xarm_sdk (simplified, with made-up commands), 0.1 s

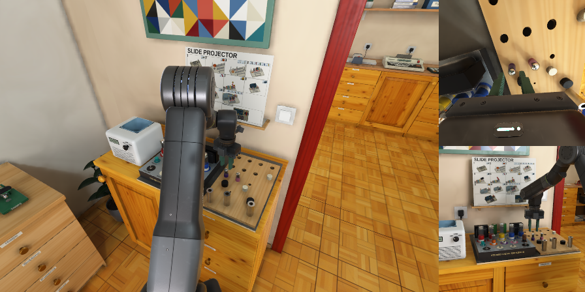R 545 -328 91, 0 0 -100, -86 -51 0, 33. Base. Camera -87 -35 689, 75 -31 -58, -38 -92 0
arm.set_servo_cartesian([544.9, -328.3, 91.1, -180.0, 0.0, -59.4])
arm.set_gripper_position(251)
base.move(0.0, 0.0, 0.0)

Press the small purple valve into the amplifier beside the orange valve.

arm.set_servo_cartesian([544.0, -328.5, 79.1, -180.0, 0.1, -59.4])
